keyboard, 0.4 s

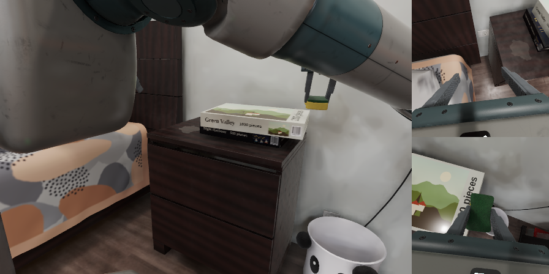R 378 106 827, 16 85 50, 95 0 -31, 52. L -323 104 1057, 31 84 45, 82 0 -57, 113. Camera 874, 0 29 96, 100 -2 0

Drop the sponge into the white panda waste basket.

R> d69 f64 s21 e10 x1
